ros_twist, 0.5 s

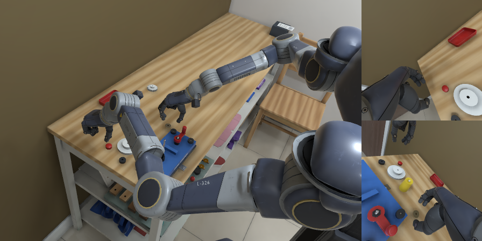R 515 -234 73, 0 0 -100, 98 22 0, 45, tips 15 17 124, 24 77 126, 6 76 125, -10 41 64, -22 40 59. L 663 21 106, 0 0 -100, -100 9 0, 39, tips 15 -20 124, 24 -73 125, 6 -74 125, -10 -40 66, -22 -39 59. Base. Camera 212 556 820, 24 -71 -66, -89 -43 15

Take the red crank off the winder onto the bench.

right_twist: {linear: {x: -0.095, y: 0.105, z: 0.077}, angular: {x: -0.01, y: 0.00, z: -0.26}}
right_gripper: {position: 0.045}
right_thumb: {thumb_x: 0.000, thumb_y: 0.000, thumb_z: 0.000}
right_index: {index_x: 0.000, index_y: 0.000, index_z: 0.000}
right_middle: {middle_x: 0.000, middle_y: 0.000, middle_z: 0.000}
right_ring: {ring_x: 0.000, ring_y: 0.000, ring_z: 0.002}
right_little: {little_x: 0.002, little_y: -0.002, little_z: 0.002}
left_twist: {linear: {x: 0.000, y: 0.000, z: 0.000}, angular: {x: 0.00, y: 0.00, z: 0.00}}
left_gripper: {position: 0.038}
left_thumb: {thumb_x: 0.000, thumb_y: 0.000, thumb_z: 0.000}
left_index: {index_x: 0.000, index_y: 0.000, index_z: 0.000}
left_middle: {middle_x: 0.000, middle_y: 0.000, middle_z: 0.000}
left_ring: {ring_x: 0.000, ring_y: 0.000, ring_z: 0.000}
left_little: {little_x: 0.000, little_y: 0.000, little_z: 0.000}
cmd_vel: {linear: {x: 0.000, y: 0.000}, angular: {z: 0.000}}
